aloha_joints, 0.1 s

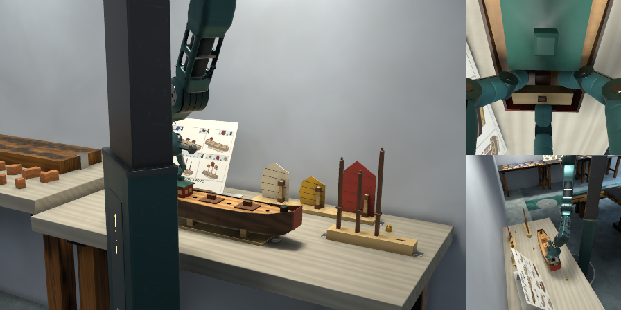R joints -98 22 59 -39 -81 -82, 83 427 856, -4 4 -100, -99 -13 3, 34, tips 0 -26 153, 22 13 153, -22 13 152. Torso joints 833. Base. Camera -472 -1278 1377, 40 88 -24, 91 -41 0
[-1.713, 0.378, 1.038, -0.675, -1.421, -1.432, 0.23, 0.000, -0.026, 0.153, 0.022, 0.013, 0.153, -0.022, 0.013, 0.152, 0.833, 0.000, 0.000, 0.000]

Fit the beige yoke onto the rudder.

[-1.720, 0.394, 1.053, -0.676, -1.474, -1.455, 0.25, 0.000, -0.026, 0.153, 0.022, 0.013, 0.153, -0.025, 0.015, 0.153, 0.833, 0.000, 0.000, 0.001]
